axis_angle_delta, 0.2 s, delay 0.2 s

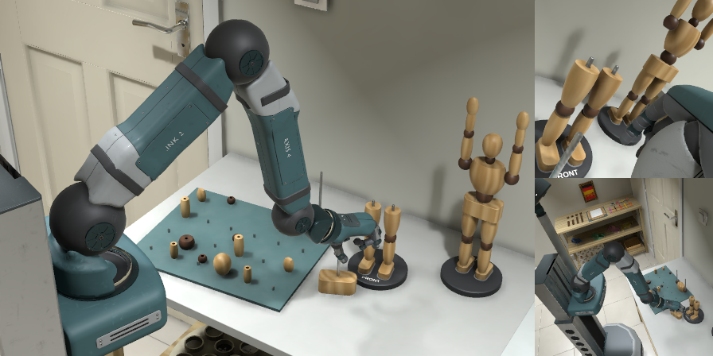R 602 -42 126, 33 12 -94, 91 -31 28, 34, tips 15 13 124, 15 81 125, 6 44 75. Camera -395 -1052 1194, 51 67 -54, 80 -60 0

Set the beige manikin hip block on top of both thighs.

position: -0.2 1.2 0.3; rotation: -0.74 0.04 0.67 18.6; gripper: 3.4; thumb: 0.0 0.0 0.0; index: 0.0 0.0 0.0; middle: 0.0 0.0 0.0
